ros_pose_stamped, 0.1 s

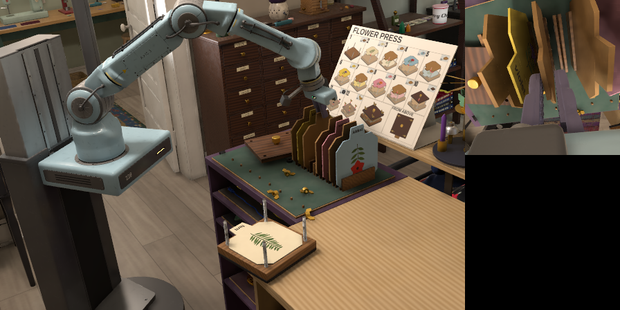R 686 258 189, 16 21 -96, 82 -58 0, 13. Base. Camera 1143 -1207 788, -42 80 -42, 90 42 -10
pose: {position: {x: 0.6859, y: 0.2584, z: 0.1893}, orientation: {x: -0.881, y: -0.455, z: -0.119, w: 0.059}}
gripper: {position: 0.0130}
base: {forward: 0.0000, left: 0.0000, turn_left: 0.000}

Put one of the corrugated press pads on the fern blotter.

pose: {position: {x: 0.6866, y: 0.2602, z: 0.1837}, orientation: {x: -0.881, y: -0.455, z: -0.119, w: 0.058}}
